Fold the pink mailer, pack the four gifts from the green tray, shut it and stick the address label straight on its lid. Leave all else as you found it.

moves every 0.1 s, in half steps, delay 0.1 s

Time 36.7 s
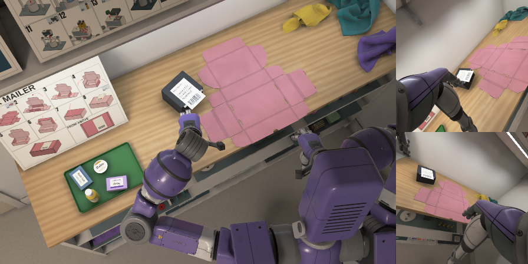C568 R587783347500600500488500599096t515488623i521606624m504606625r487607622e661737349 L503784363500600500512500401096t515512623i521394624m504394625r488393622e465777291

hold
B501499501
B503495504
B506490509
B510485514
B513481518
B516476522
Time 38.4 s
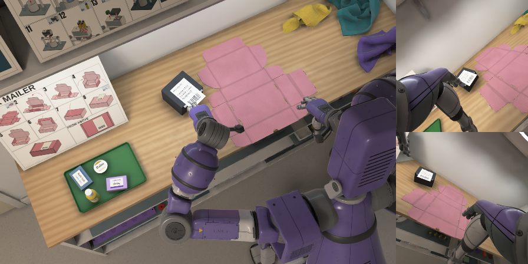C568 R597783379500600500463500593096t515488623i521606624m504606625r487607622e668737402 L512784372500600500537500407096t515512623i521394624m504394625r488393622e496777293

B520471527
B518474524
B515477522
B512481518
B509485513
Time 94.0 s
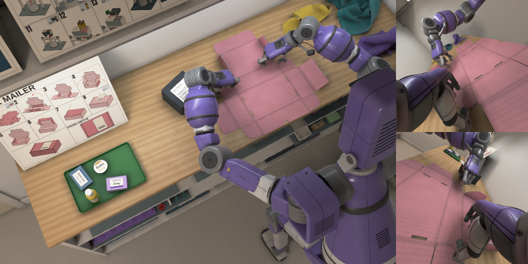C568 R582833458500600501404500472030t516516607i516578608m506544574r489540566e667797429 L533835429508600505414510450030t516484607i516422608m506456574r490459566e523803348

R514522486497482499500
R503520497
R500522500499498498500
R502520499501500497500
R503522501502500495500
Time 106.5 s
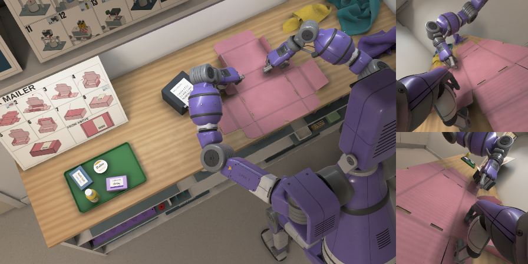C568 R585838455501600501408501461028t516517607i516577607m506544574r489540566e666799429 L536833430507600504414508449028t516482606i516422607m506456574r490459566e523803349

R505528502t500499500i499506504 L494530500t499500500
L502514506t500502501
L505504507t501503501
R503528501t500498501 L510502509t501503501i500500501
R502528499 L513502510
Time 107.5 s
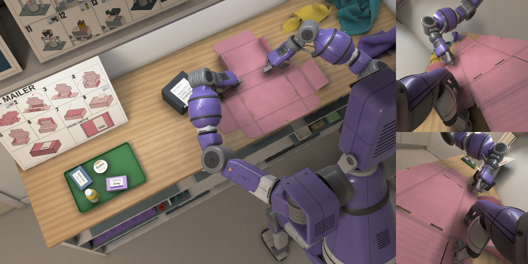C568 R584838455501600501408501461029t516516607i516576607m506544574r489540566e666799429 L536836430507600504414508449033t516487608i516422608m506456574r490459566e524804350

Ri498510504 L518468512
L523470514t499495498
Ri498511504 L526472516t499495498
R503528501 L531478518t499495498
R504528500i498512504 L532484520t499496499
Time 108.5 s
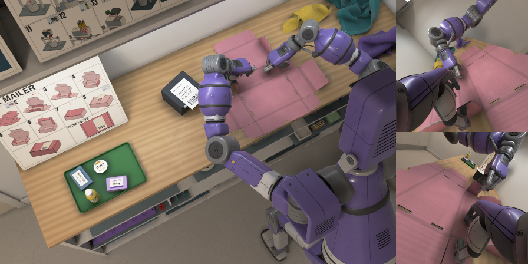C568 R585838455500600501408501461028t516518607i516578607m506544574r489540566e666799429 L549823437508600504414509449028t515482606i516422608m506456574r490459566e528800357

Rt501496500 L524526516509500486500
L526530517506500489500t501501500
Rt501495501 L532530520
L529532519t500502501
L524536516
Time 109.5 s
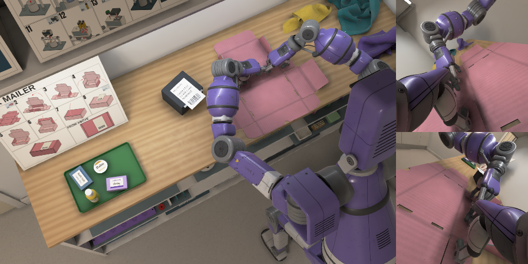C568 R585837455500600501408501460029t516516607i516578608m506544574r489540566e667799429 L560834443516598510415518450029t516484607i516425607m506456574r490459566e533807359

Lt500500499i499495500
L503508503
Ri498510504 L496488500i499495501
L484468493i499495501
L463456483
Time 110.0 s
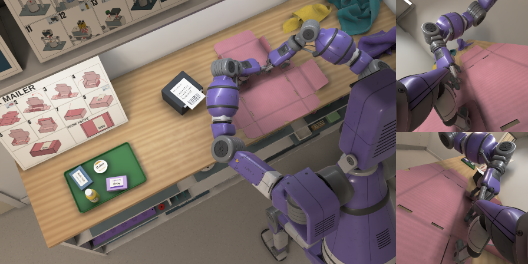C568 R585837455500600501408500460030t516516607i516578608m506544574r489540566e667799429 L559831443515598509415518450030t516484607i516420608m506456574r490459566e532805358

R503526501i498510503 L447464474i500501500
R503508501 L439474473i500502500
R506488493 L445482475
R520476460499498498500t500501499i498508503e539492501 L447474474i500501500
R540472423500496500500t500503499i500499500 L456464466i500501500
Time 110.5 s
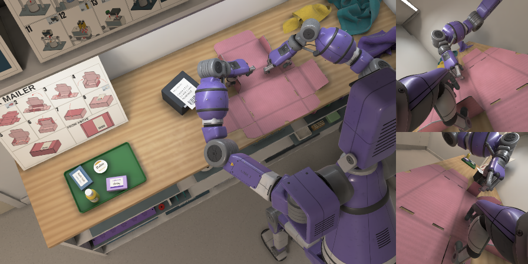C568 R587835452502600501408502460038t517513608i514588611m506544574r489540566e670798429 L544823435515598509415517450030t516484607i516421608m506456574r490459566e525801353

R557482400500494500500t499503499i501492497 L488470434499500503500e463502446
R561494387498492501500i501491497 L521488401498502505500e455522415
R561500383498492501500i501494498 L537498382495504504500
R558502391496492501500 L540498380495504504500
R547510412i500499499 L542498380495502504500
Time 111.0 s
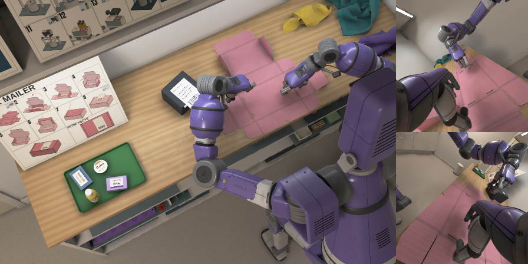C568 R602833424500600501411501454030t516516607i516578608m506544574r489540566e693800424 L548819410511599507414513451030t516484607i516422608m506456574r490459566e516805332

R532520440497496499500 L539506383495502504500
R516524470 L532538408495504504500
R505524491 L523572435
R502522499e506500498 L514582464
R503520501501500497500 L504570488
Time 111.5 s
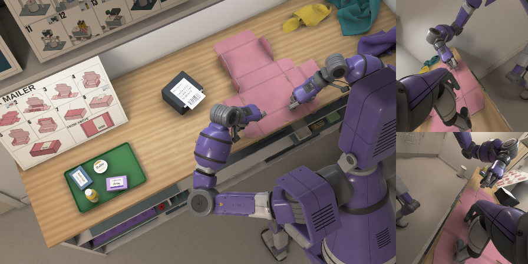C568 R607838416501600500412501453030t516516607i516578607m506544574r489540566e698802422 L555831389508600505413509452030t516484607i516422608m506456574r490459566e513809311

R503522501 L502542499
R503526501500500496500i500500501
L499502503
Rt501499500i500499502
Ri500499503
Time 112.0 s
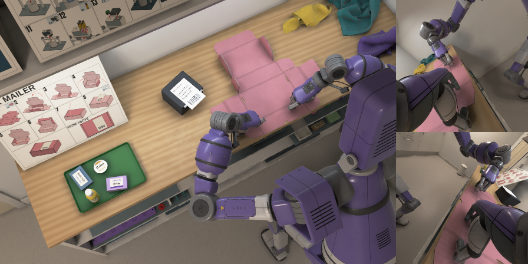C568 R607838416502600502412502453030t516516607i516578606m506544574r489540566e698801422 L556836388508600505413509452030t516484607i516422608m506456574r490459566e514811309

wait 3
Rt500499501i499499504
L501500502
hold
Rt501499500
Rt501500500
hold
L501506502
Ri499500504 L501516502498500501500e499498498
Ri499501504 L501518502498502501500
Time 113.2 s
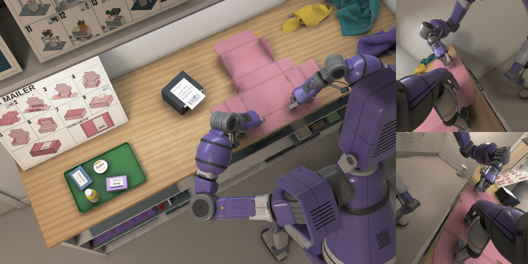C568 R607838416501600501412502453030t516516607i516577607m506544574r489540566e698801422 L556837388508600504412509452030t516484607i516422608m506456574r490459566e514811309

hold
L504504505
R502526499 L513502510t500501500
R500526500 L515502511
Ri499502504 L513502510
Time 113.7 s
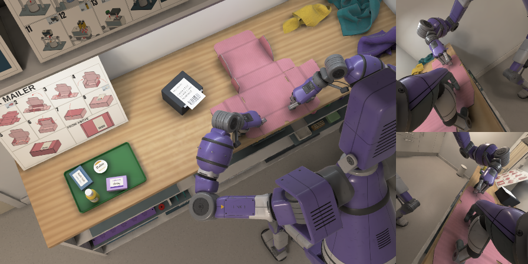C568 R606838416501600501412502453030t516515607i516576607m506544574r489540566e698801422 L557837389507600504412508453032t517486607i516422608m506456574r490459566e514811311

R500528500t501501500
Ri499504504 Lt499497499
L509500505t499496499
Ri498505504 L509490505t498495499
Ri498506505 L509480505
Ri498507505 L512472508t498494497
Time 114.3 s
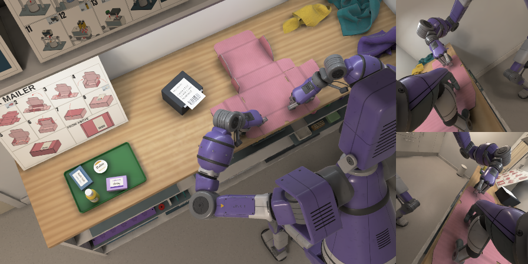C568 R606838416501600501412502453028t516516607i516575607m506544574r489540566e697801422 L558836390507600504412508453033t517488609i516422608m506456574r490459566e514811312

L514474509t498493497
Rt500501500i498508505 L514482509t498492496
R504526500 L503500503t498492496
R507526501i498509505 L484526493t498492496
R508526503t499500500i498509505 L482538492t498493496
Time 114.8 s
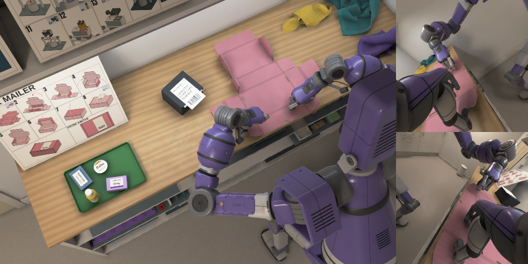C568 R606838416501600501412501453028t516517607i516576607m506544574r489540566e698801422 L558832389507600504412508453030t516484607i516422608m506456574r490459566e514810312

Ri498509505 L490536497
R505526502t499498500i498509505 L501522502t499499499
Rt500497500 L507508506t499501500
Ri498509505 L512502508t500502500
R503526501 L514500509t500502500
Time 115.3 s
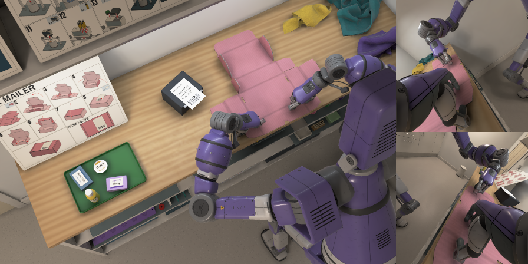C568 R607838416500600501412501453027t516518606i516577607m506544574r489540566e698801422 L556838389508600504412508453026t515481606i516423608m506456574r490459566e514811310

R500526500t500496500i498510505 L515500511
L514500509t500500499
L514496507
R502526499t500497500i498512505 L512486508
Ri498513505 L514474507t500496498
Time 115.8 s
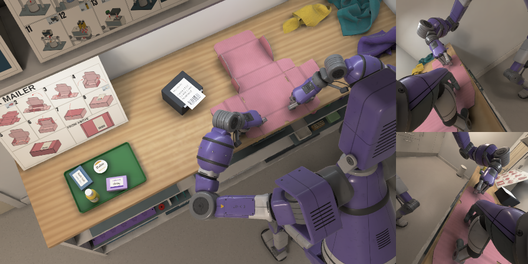C568 R606838416501600501412501453028t516517607i516576607m506544574r489540566e698802422 L558837389507600504412508453032t516486608i516422608m506456574r490459566e514811312

L517468510
Ri497514505 L522466513t499494497
R503526501t499497500i497515505 L527468515
L531474518t499494497
Ri497516505 L533482519
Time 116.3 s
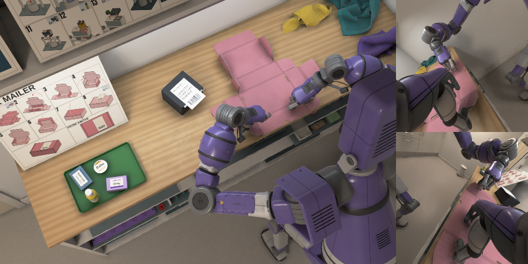C568 R606838416501600501412501453028t516517607i516576607m506544574r489540566e698802422 L561827391507600504412508453030t516484607i516422608m506456574r490459566e514809318

R504526500 L536488520
R505526502t499496501 L537494522
Rt500495500i497516504 L534494521t500501500
L531494518t500503501
L529504519502500495500
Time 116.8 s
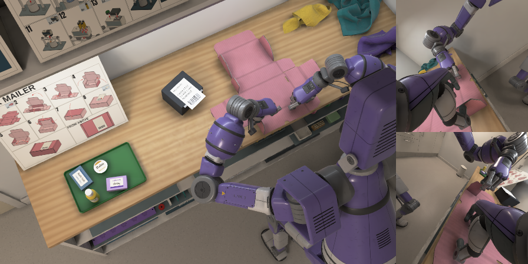C568 R607838416501600501412501453028t515518607i516578607m506544574r489540566e698801422 L570824396507600504412508453026t516480605i516422608m506456574r490459566e517811327

R503526501t500494500 L526518517507500486500t500503501
R503526501t501493500 L526528517507498486500t500502500
L531528518t500502500
Rt501493500i498513505 L533528517501500497500
Rt501493500 L528532517
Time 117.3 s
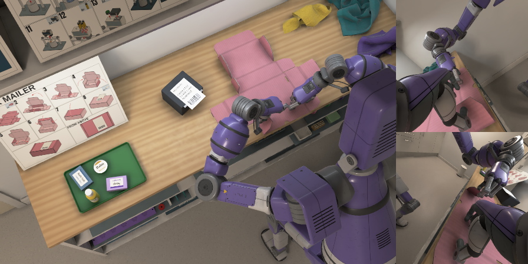C568 R607838416501600501412501453029t515517607i516579607m506544574r489540566e698801422 L579829400515599508413517453029t516484607i516422608m506456574r490459566e520817329

L518534512t500501500
Rt501493500i498512505 L510532509
L507522506
Ri498511504
Rt501494499 Lt501501500i500496500
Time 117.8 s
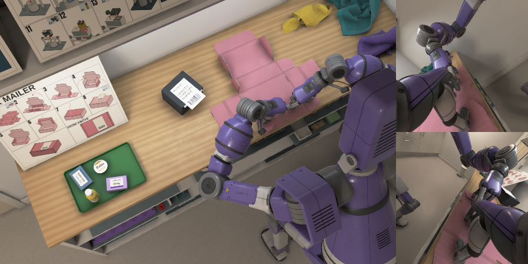C568 R607837416501600501412501453030t515516608i516579608m506544574r489540566e698801422 L582834402516598509413518453028t515484607i516425607m506456574r490459566e522819329

hold
Li500495501
L500500500i499494501
Rt502494499i498511504 L490478496
L474460489i499494500
L455458479i500499500
R505516502i498510504 L445470475i500502500
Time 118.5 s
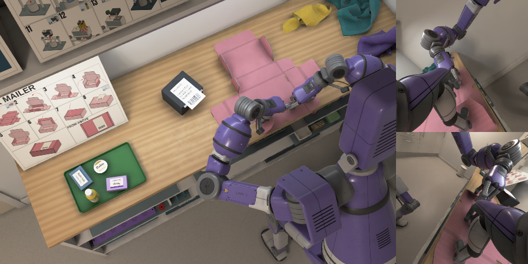C568 R607837416501600501412501453031t516515607i516579608m506544574r489540566e698801422 L577828400515598508413517453032t516485607i515419608m506456574r490459566e519816327

R505496502 L441478472t500499500e472472457
R482482509501504497500t501498498 L447478474i500502500
R445474524500510500500t499504499i500496500 L448466473
R417476540500516500500t499509499i502485496m500500498r501500498 L432466486498500501500
R401488548499520503500t500513498i503481494m500500497r501500497 L402480507496500506500
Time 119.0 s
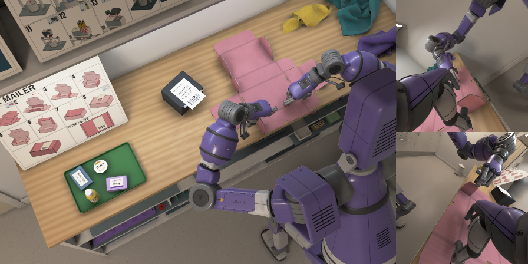C568 R597833421502600500409502459031t516516607i515580610m506544574r490540565e688801426 L561820393515599508413517453030t516484607i516422608m506456574r490459566e513808317

R411504542499518503500t500513498i502486495m500500497 L384494523495500509500
R436516530501514502500t500496500i500504500m500500502r500500502 L377498527495500509500
R464522517 L391518524497500508500
R486522508 L415554519497500508500
R497522503i499503500 L446578511
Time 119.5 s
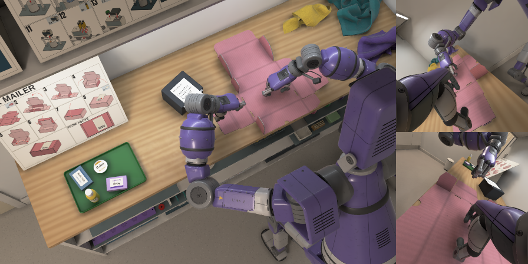C568 R582836428501600500405501468028t516517607i516577608m506544574r490540566e675804427 L532824398509600504412510453030t516484607i516422608m506456574r490459566e512805321

R501522502502502499500 L476582505
R502518499501502497500e502498499 L496558501
R504524499500500496500 L500528500
R504526499
Rt500499500
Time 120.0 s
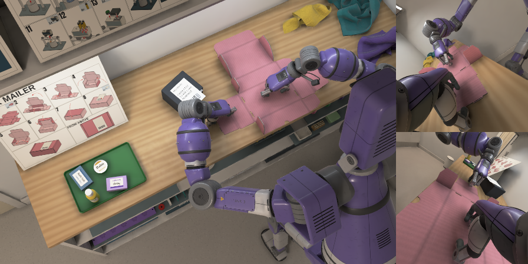C568 R582838428502600501405502469029t516517607i516578606m506544574r490540566e675803427 L529836399508600504412509453030t516484607i516422608m506456574r490459566e514808319

R502526499i500500502 L499502503
hold
Rt499499501
Ri499501503 L501506502
L501516504
L501518504
hold
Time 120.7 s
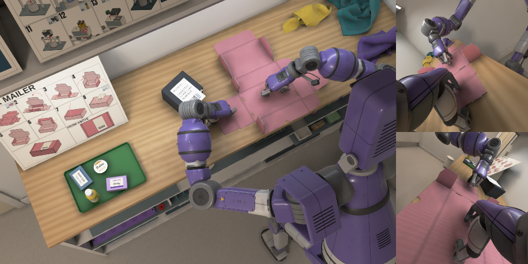C568 R582838428501600501405502469029t516516607i516577607m506544574r490540566e675803427 L529838399507600504412508453030t516484607i516422608m506456574r490459566e514809319

Rt499499500 L506506504
R501526497i499502503 L514504507
R499526498 L515504511t499501500
L513504510
R499528498i499503503
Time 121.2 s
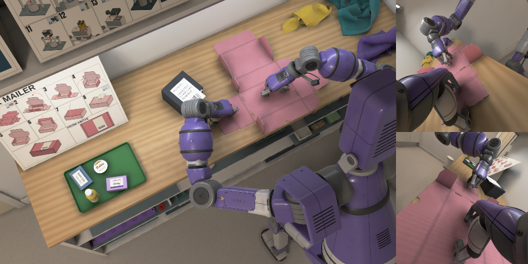C568 R582838428501600501405502469030t516515607i516576607m506544574r490540566e675803427 L531837400507600504412508452032t517486607i516422608m506456574r490459566e515810320

Ri499504503
L505500507t499497499
R501528497i499505503 L504490505
Rt499501500 L507480506t499496499
Ri499506503 L509472507
L512474508t498495498
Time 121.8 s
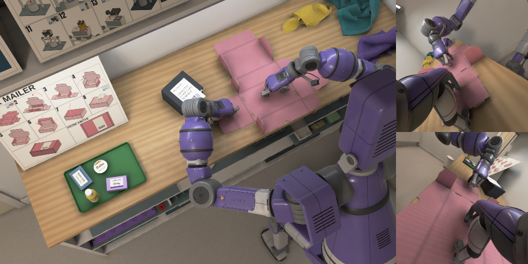C568 R582838428502600501405502469030t516515607i516576607m506544574r490540566e675803427 L532834400507600504413508452033t516487608i516422608m506456574r490459566e514808321

Ri499507504 L512482508
Rt499501500 L501502504t498494497
R504528500 L483526494
Ri499507504 L477538492t498494497
Rt499501500i499507504 L488534496t499497498e499504487
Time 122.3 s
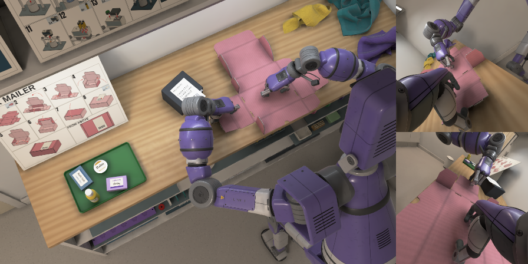C568 R582838428501600501405501469029t516516607i516577607m506544574r490540566e675803427 L530835399507600504412508452028t515482606i516422608m506456574r490459566e514809320

L498520501t501502501
L504508505t501504502
Rt499500500 L507502508
R499526498 L510502509t501502501
Ri499507504 L510504509t501501500
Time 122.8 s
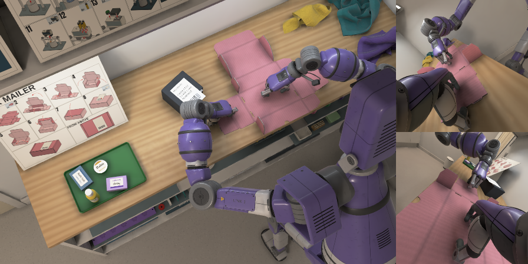C568 R582838428500600501405501469029t516517607i516578607m506544574r490540566e675803427 L531838400507600504412508452030t515484607i516422608m506456574r490459566e514809320

R499528496t499499500 L509504507
L509498505
L509488505
L509476507t500497499
Ri498509504 L514466509t500496498
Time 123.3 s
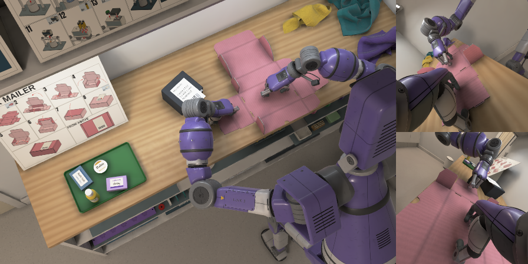C568 R582838428501600501405501469029t516516607i516577607m506544574r490540566e675803427 L532836400507600504412508452033t516487608i516422608m506456574r490459566e514808321

L520464512
Ri498510504 L525468514t500494497
L522486513503502492500
R501528497i498511504 L512512508507502484500t500493497
L509520505510502481500t500493497
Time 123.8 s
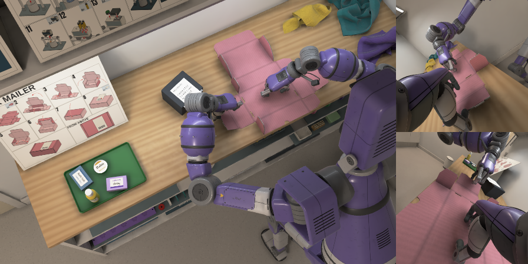C568 R582838428501600501405501469029t516516607i516576607m506544574r490540566e675803427 L534828402509599506413511453033t516487608i516422608m506456574r490459566e514807322

R502528499 L516506509509502479500t499492497
Ri498512504 L527484515508502482500
R504528500 L538466519t499492497
L545460525t499494497
L543454528
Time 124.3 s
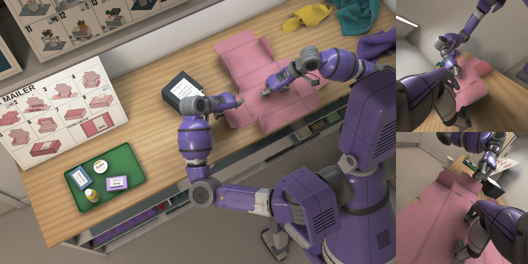C568 R582838428500600501405501469029t516517607i516578607m506544574r490540566e675803427 L538822404520597511414523454025t515480605i516422608m506456574r490459566e515808324

Ri498510505 L543450526t500503501
L545456527t500505502
Rt500497501 L548464528t500505502e505486535
L553472530t501503501e508488536
Rt500497501 L542482524
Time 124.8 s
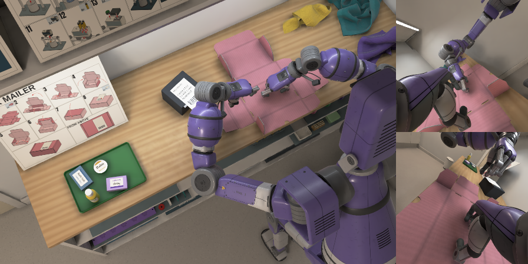C568 R582838428500600501405500469029t516517607i516578607m506544574r490540566e675804427 L551811411521597511414524454029t515483606i516422608m506456574r490459566e516804334

L518494512
Rt500496501 L502500506
hold
Rt500496500
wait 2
L496504501
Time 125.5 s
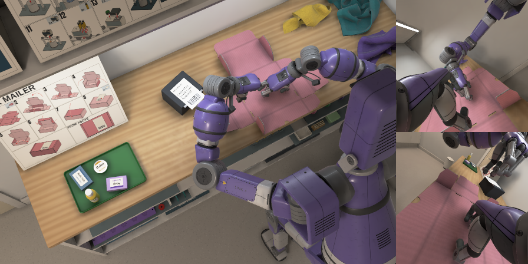C568 R582838428500600501405500469029t516517607i516578607m506544574r490540566e675803427 L555809413521597512414524454030t516484607i516422608m506456574r490459566e517804336

Rt500496500
hold
Rt500495500 L497502503
hold
L494504500t500498500i500502500
L466514486497500503500t500495500i501508500
L439522471496500506500i501507500
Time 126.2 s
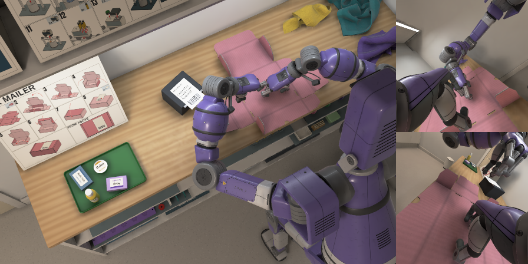C568 R582838428500600501405500469029t516517607i516578607m506544574r490540566e675803427 L553810412520597511414523454026t516482607i516425608m506456574r490459566e516804334

L433512467495500509500t501496500i501505500
Rt500495500 L441492483495500509500i501503500
Ri498512505 L443466536494500511500t500498500
L441448588491500514500i500502500
L464468603491500516500
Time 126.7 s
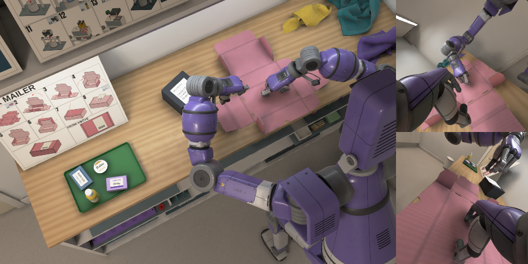C568 R582837428500600501405501469029t516516607i516577608m506544574r490540566e675803427 L535806415512599506413513453018t517477607i517431608m506456574r490459566e516795341

Rt500495500 L503516587493500516500t500498499i500504499m500500499r500500499
Ri498512504 L527554573494500513500i499500500m500501500
L536568568496500510500t500498499i500502499m500500499
Rt501494499i498513504 L529570555497500510500t501499500i500498500m500500501
L518568534
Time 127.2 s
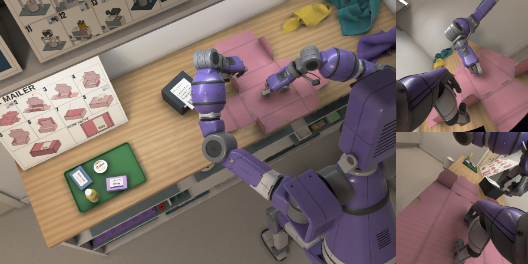C568 R582837428500600501405501469029t516516607i516578608m506544574r490540566e675803427 L540817433501600500412501453015t517474606i517433607m506457574r490459566e526793357

L509562516499498503500
L501548508e502516495
L500532504
L499522503
L498514501
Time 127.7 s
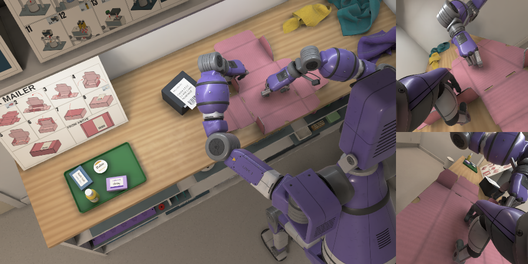C568 R582837428500600501405501469030t516516607i516578608m506544574r490540566e675803427 L541827435500600500412500452015t517474606i517431607m506457573r490459566e527797357

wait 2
Rt501495499 Lm500499503
Lm500499504
Lt500495500i500504500m500499503
hold
Ri498513504 Li500504500m500500502
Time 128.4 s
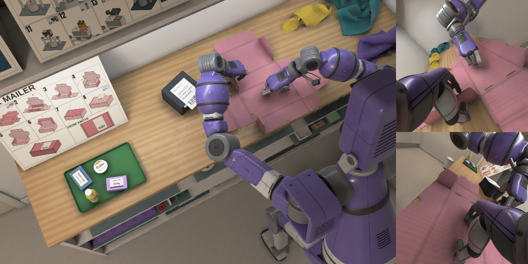C568 R582837428500600501405501469030t516516607i516578608m506544574r490540566e675803427 L541827435500600500412500452011t517471606i517434607m506457572r490459566e527797357

Li500504500
Li500504500
Lt500499500i500505500
Ri498514503 Lt500498500i500505500
Lt500497500i500505500
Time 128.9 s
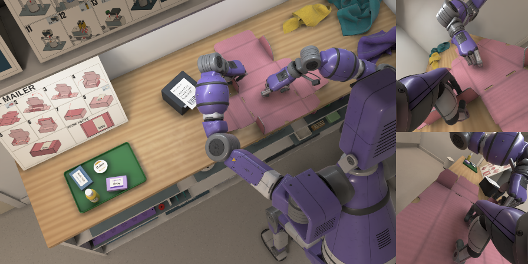C568 R582837428500600501405501469030t516516607i516578608m506544574r490540566e675803427 L541827435500600500412500452005t517468606i518440608m506457571r490459566e527797357

Rt501495498 Lt500497500i500505500
Lt500497500i500505500
Ri498511504 Lt500497500i501505500
Lt500497500i500500499
Ri499510504 Lt500497500i500499499
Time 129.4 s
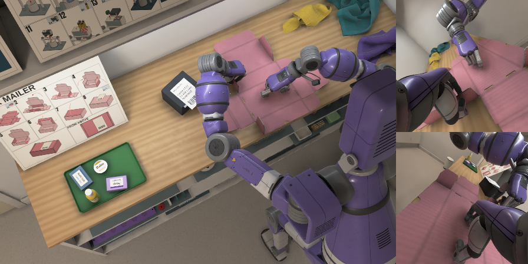C568 R582838428500600501405500469031t516516607i516580607m506544574r490540566e675803427 L541828435500600500412500452000t517464606i519446608m506457573r490459566e527797357

Lt500501500i500501500
Rt502496499 Lt501496497i501507498m500500499r500500499
Ri498509504 Lt502489493i503513493m500500497r500500497
Lt503483489i504516489
Lt502485491i503514490m500500497r500500497
